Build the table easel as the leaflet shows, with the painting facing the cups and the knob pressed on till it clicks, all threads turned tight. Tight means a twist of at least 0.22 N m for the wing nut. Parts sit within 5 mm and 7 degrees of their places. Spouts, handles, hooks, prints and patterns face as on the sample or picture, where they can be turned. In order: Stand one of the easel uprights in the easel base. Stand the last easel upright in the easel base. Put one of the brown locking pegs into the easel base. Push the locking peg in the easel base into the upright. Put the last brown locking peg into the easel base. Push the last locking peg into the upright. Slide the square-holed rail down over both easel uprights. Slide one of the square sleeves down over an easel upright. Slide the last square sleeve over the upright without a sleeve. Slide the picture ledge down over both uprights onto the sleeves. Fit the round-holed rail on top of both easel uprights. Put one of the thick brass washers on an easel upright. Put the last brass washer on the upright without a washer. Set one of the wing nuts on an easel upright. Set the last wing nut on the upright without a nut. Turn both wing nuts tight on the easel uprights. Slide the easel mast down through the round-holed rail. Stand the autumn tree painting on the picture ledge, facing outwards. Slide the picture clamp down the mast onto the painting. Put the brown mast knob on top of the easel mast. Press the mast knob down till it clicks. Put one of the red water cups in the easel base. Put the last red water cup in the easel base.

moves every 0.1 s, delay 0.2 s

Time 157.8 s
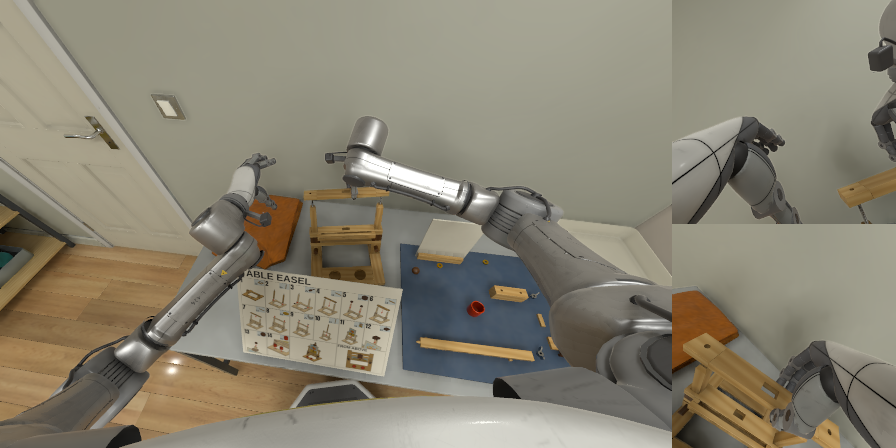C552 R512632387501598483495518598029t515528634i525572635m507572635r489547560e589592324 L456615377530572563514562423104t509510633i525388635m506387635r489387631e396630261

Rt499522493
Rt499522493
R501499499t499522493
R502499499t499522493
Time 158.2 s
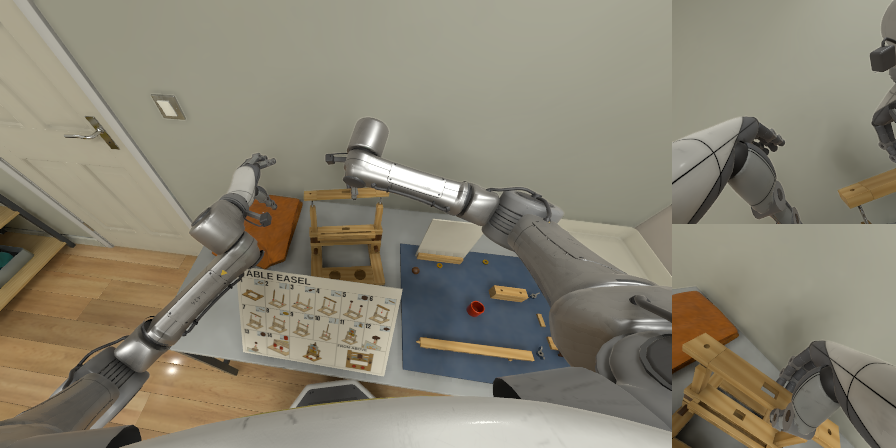C552 R513632387501598483495517598029t515528634i525572635m507572635r489547560e589592324 L456615377530572563514562423104t509510633i525388635m506387635r489387631e396630261

Rt499522493
Rt499522493
Rt499522494i499488497
Rt499522494
R500500500500500501500t499522493
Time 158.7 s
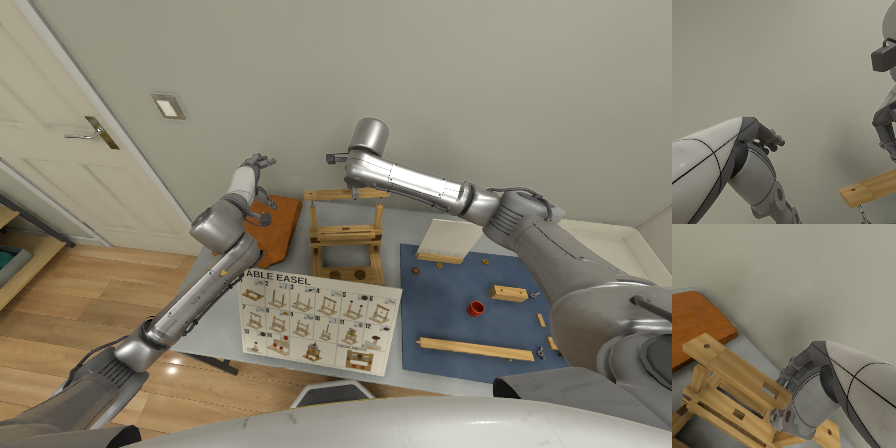C552 R513632387501599483495517598029t515528634i525572635m507572635r489547560e589592324 L456615377530572563514562423104t509510633i525388635m506387635r489387631e396630261

R501502501t499523493
R501505502501499502500t499523493
R501506501t499523493
R501506500501500501500t499523493
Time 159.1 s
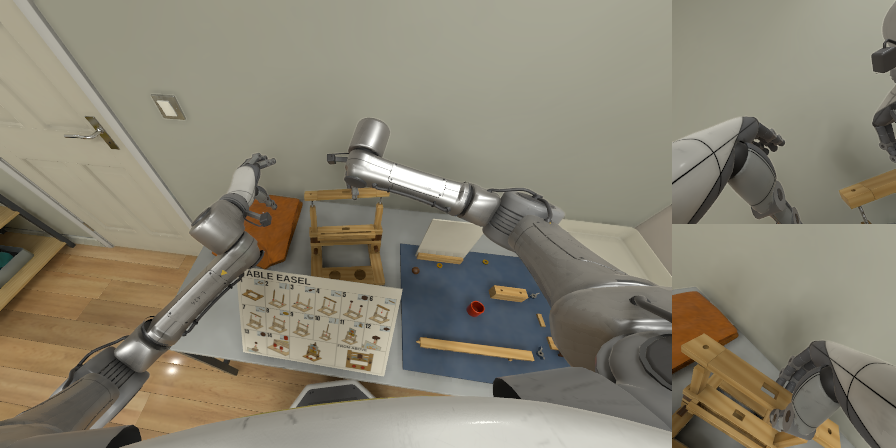C552 R513632388501598483495517598029t515527634i526572635m507572635r489547560e589593324 L456615377530572563514562423104t509510633i525388635m506387635r489387631e396630261

R501506499t499523493
R500506498t499523493
R500505497t499523493
R500505497t499523493
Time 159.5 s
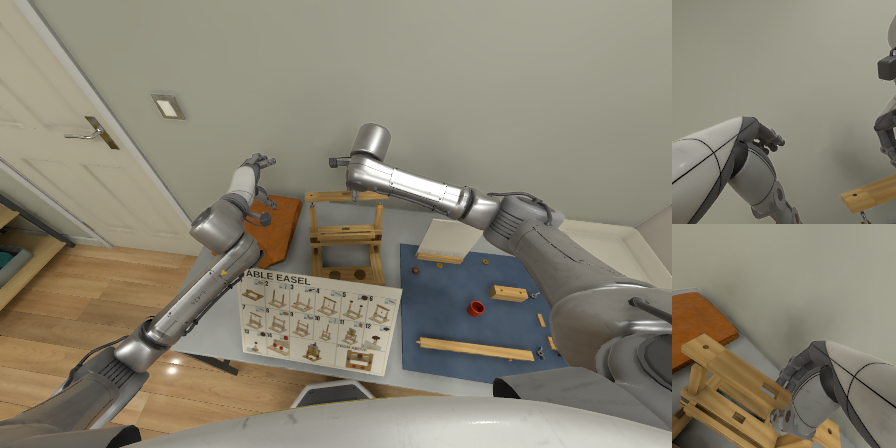C552 R513635388499599484494516599029t515527634i526572635m507572635r489547560e590594323 L456615377530572563514562423104t509510633i525388635m506387635r489387631e396630261

R500507498t499523493
R500508497t499523493
R500507496t499523493
R500506496t499523493
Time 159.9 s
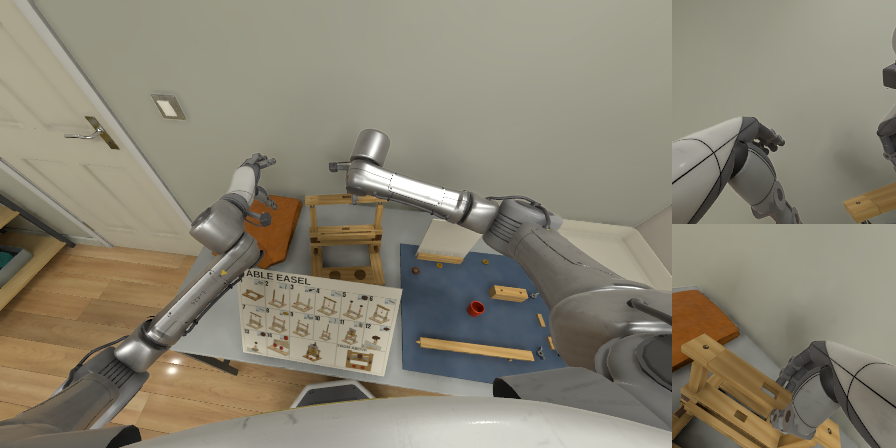C552 R513639388499599484494516599029t515527634i526572635m507572635r489547560e590596321 L456615377530572563514562423104t509510633i525388635m506387635r489387631e396630261

R501505496t499523493
R501504497t499523493
R500501498t499523493
Rt499523493
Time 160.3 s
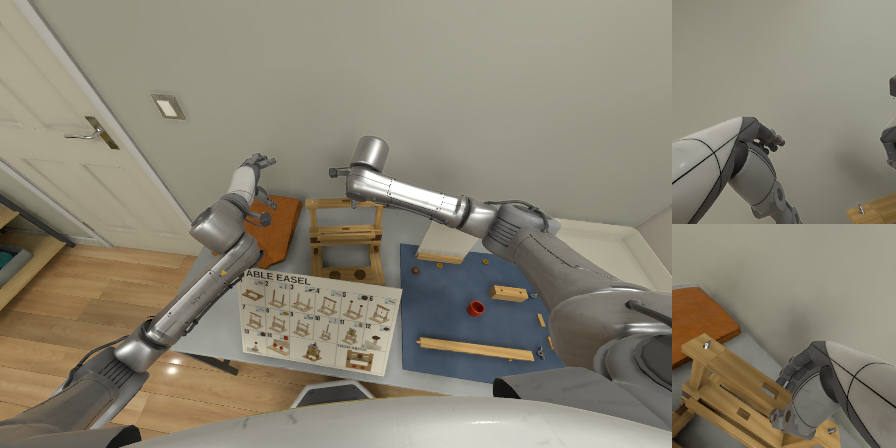C552 R513642387499599484494516599029t515527634i526572635m507572635r489547560e590598320 L456615377530572563514562423104t509510633i525388635m506387635r489387631e396630261

Rt499523493
Rt499523493
R501499499500501500500t499512497i499494498m500495498
Rt500501500i500499500m500499500
Rt500499500i500501500m500501500
hold
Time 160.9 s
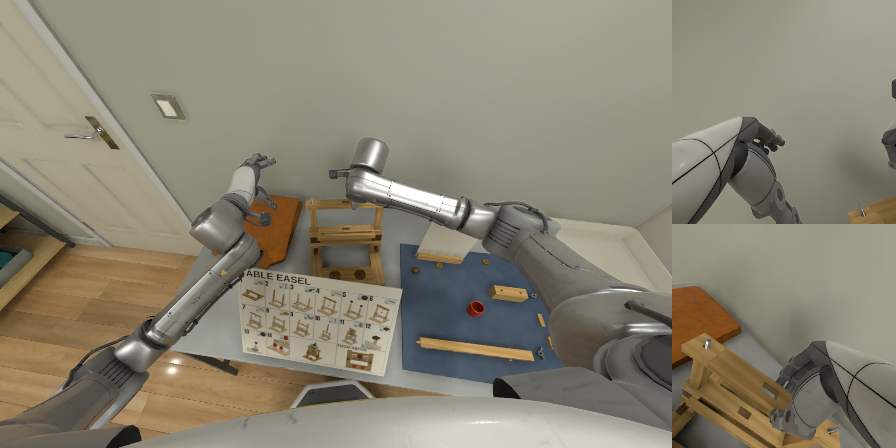C552 R513642387499599484495516599029t515527634i526572635m507572635r489547560e590598320 L456615377530572563514562423104t509510633i525388635m506387635r489387631e396630261

R500495499t500500499i500501500m500501500
R500487501t500499500i500501500m500501500
R500480502t499496500i500505500m500505500
R500478502t499493501i500509500m500508500r500498505e500487509
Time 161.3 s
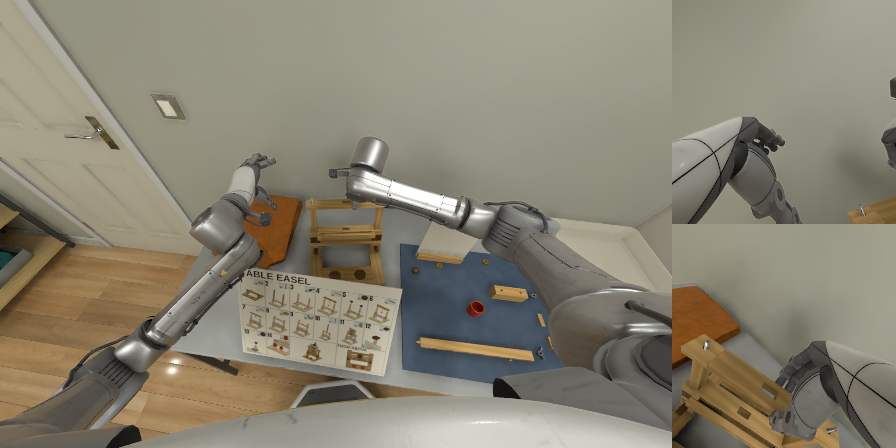C552 R513641387499599484495516599033t514525633i526574636m507574635r489547560e590598320 L456615377530572563514562423104t509510633i525388635m506387635r489387631e396630261

R500483502t499495500i500507500r500497507
R500491501r500497507
R500497499r500499506
hold
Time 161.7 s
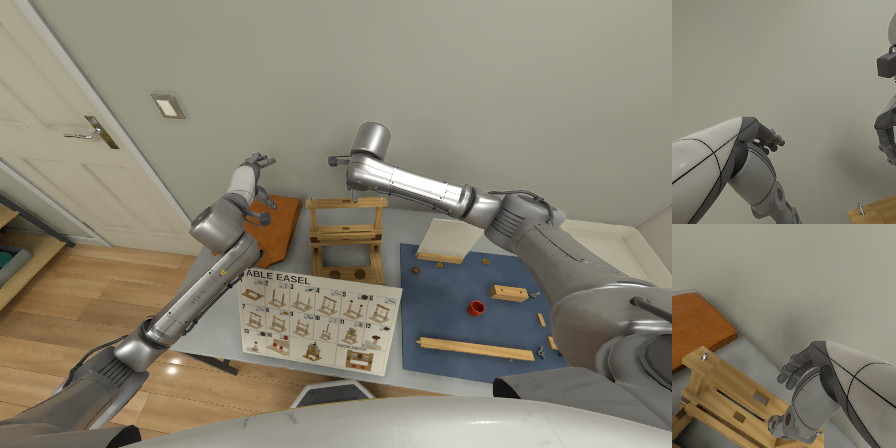C552 R513633388499599484495516599047t513519634i526582636m507582635r489544567e590593323 L456614377530572563514562423104t509510633i525388635m506387635r489387631e396630261

hold
Ri499501500m500499500r500500501
R500499499t499493502i498509502m499490496
Rt497483502i495519501m498473478
Rt496476500i493524499m499467456
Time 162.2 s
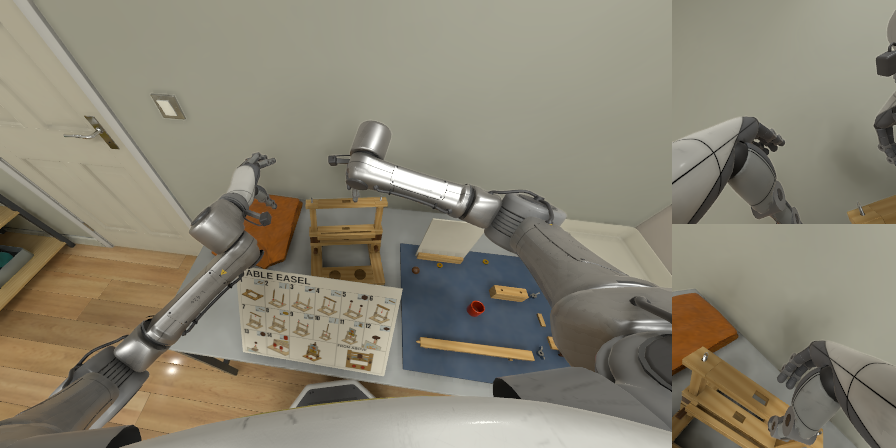C552 R513633388499599484495516599047t513519634i525583636m507582635r489543571e590593323 L456614377530572563514562423104t509510633i525388635m506387635r489387631e396630261

Rt497478498i494520497m501478457
Ri495511497m501493470
Rm501498490
Rm500500495
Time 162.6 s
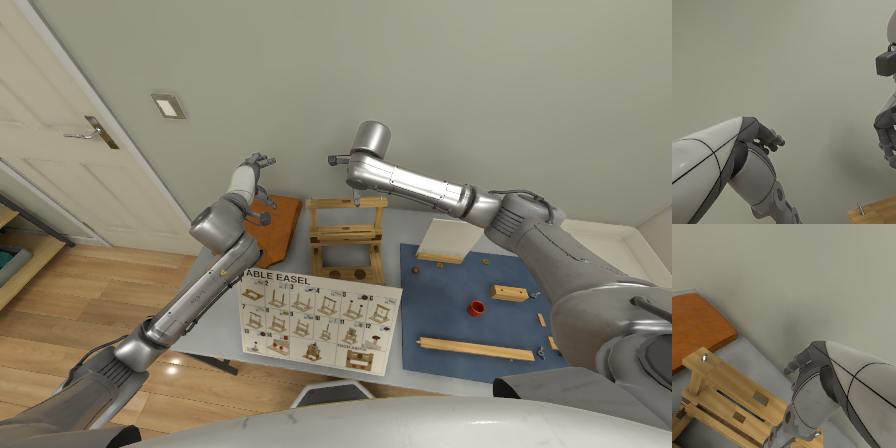C552 R513633388499599484495516599070t509493634i518611635m506547589r489543571e590593323 L456614377530572563514562423104t509510633i525388635m506387635r489387631e396630261

hold
R501499498501502500500t501505501i500498500
R501499497502505501500t501509501i500495500
R506497491503511502500t502511501i500493500
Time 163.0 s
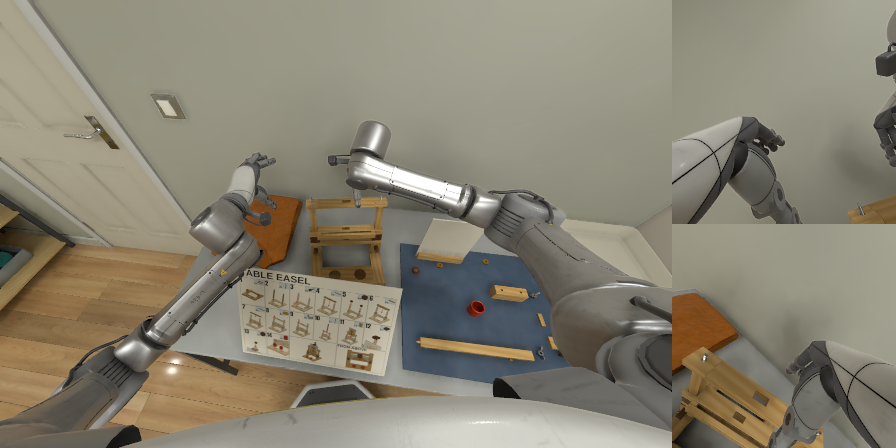C552 R513633388499599484495516599072t509490633i516609635m506547581r489543571e590593323 L456614377530572563514562423104t509510633i525388635m506387635r489387631e396630261

R515495480505518504500t502510500i500495499
R526495467507521506500t502510499
R538497457507519507500t502509496i500495499
R545500453505516507500t502509492i500493496
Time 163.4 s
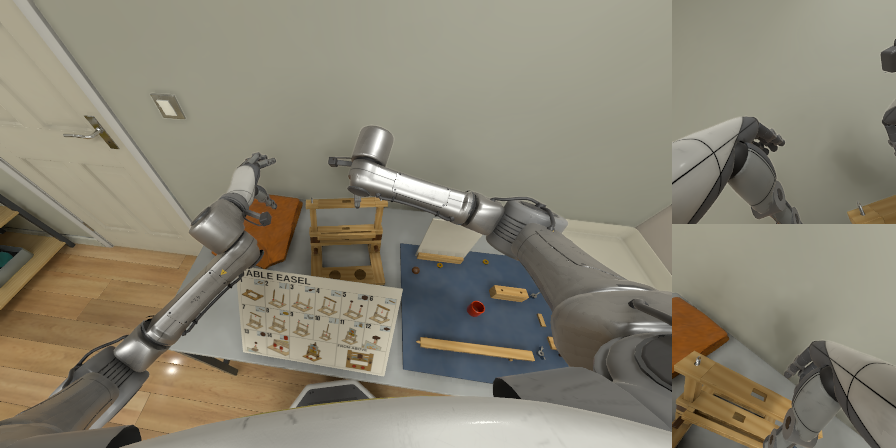C552 R516632384494599489510512599055t511502634i516599637m506547581r489543571e593597320 L456614377530572563514562423104t509510633i525388635m506387635r489387631e396630261

R549505454504513507500t503509490i500490493e546513452
R550511459503511506500t503510492i500490490e546507450
R551516463502511505500t502510496i500491492e544504447
R551522468501511503500t501508498i500491495e538502446
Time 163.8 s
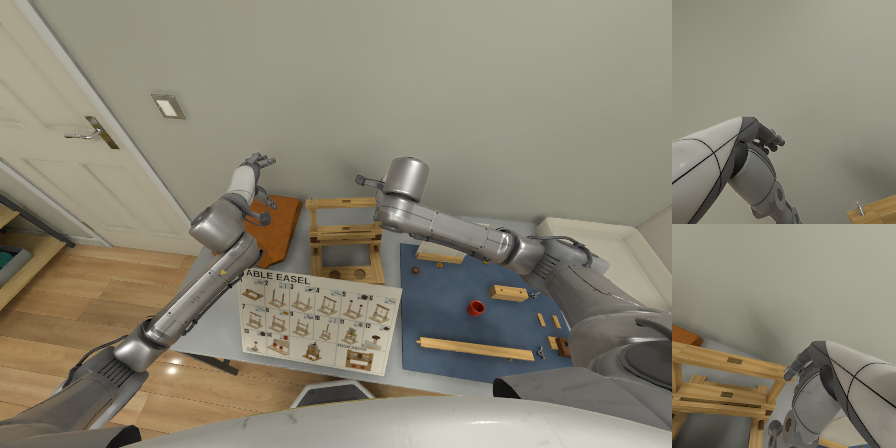C552 R535633365480598502535505594035t514516625i517588630m506547581r489543571e615606297 L456614377530572563513562423104t509510633i525388635m506387635r489387631e396630261

R551527473501512502500i501491498e533500446
R550532479501513501500i500498499e526500450
R549537484500514500500t500502500i500497500e518502457
R547540490500516499500t498493503i500498500m500500499e509505465
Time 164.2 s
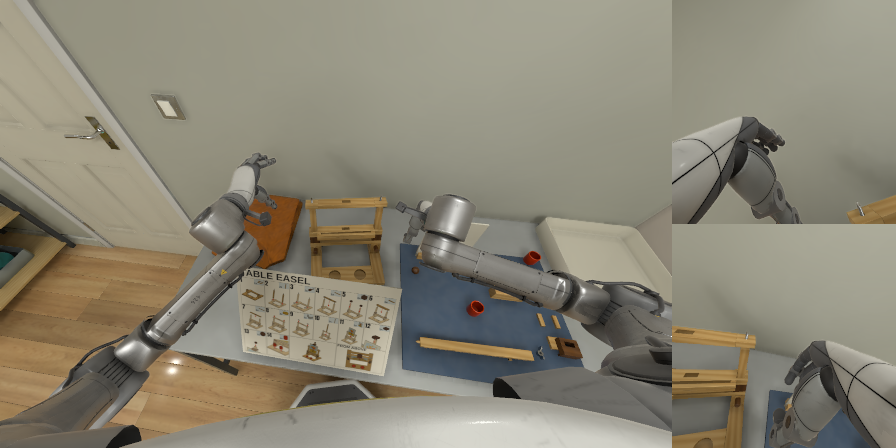C552 R556643353476597508550505587021t515525622i517577624m506547581r489543571e629606274 L456615377530572563513562423104t509510633i525388635m506387635r489387631e396630261

R544543496501519498500t499501499i501490498m500500498r500500499e500511472
R540545501502522497500t500503500i500498500m501500500r500500501e490518481
R537548504502524496500t501507498i501497499m501500500r500500501e482524489
R532547507502527496500t501503500i500503501m500500501e474529497
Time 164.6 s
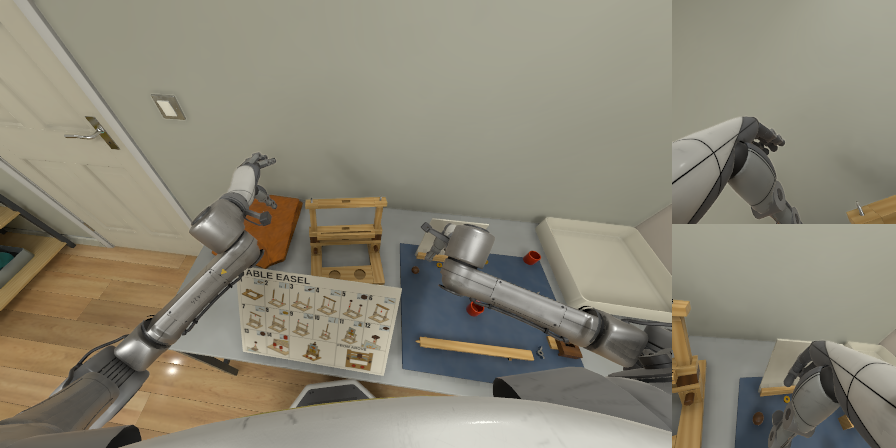C552 R576661350480597514570504572020t515523623i518571623m506547579r489543571e630610261 L456614377530572563513562423104t509510633i525388635m506387635r489387631e395630262

R526543509503528496500e468531503
R520537510504529496500e464531508
R514531509505529497500e462529512
R508525507506529498500e461526513
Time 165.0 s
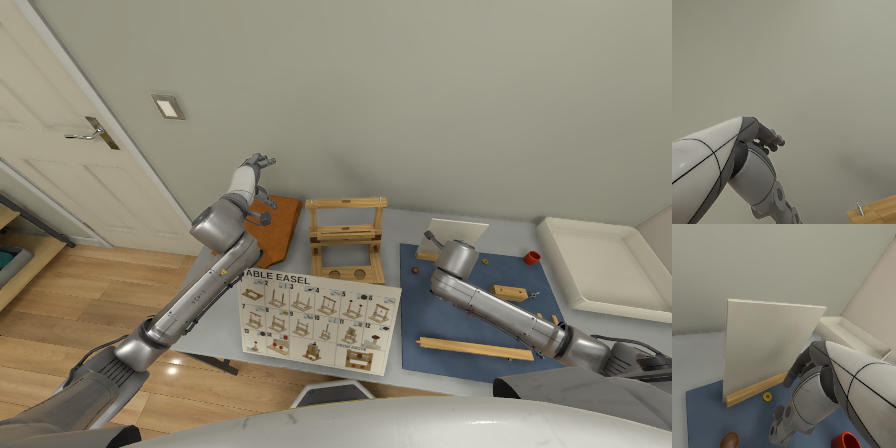C552 R589678353490597522589499545016t516528622i518573624m507547580r489543572e622619260 L456615377530572563513562423104t509510633i525388635m506387635r489387631e396630262

R504519506506528499500e462522514
R501512504505523499500e468516513
R499507502503515499500
R498502501502509499500
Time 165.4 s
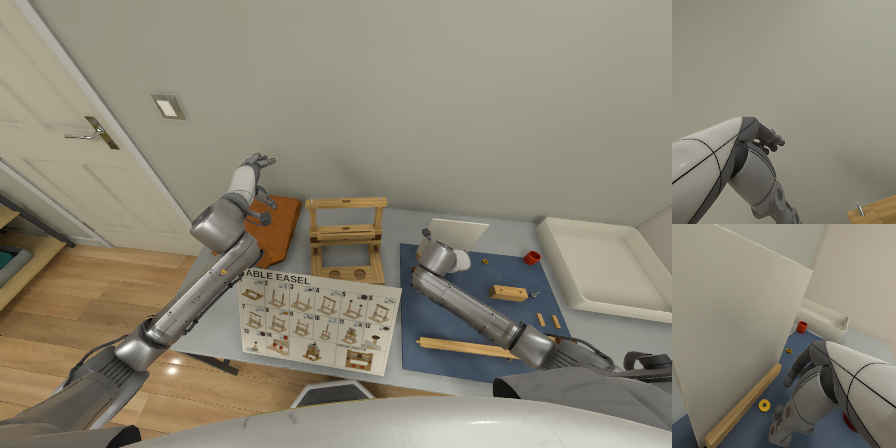C552 R595690357504595531600496500016t516528622i518574624m507547580r489543572e605631264 L456615377530572563513562423104t509510633i525388635m506387635r489387631e396630261

hold
hold
hold
hold
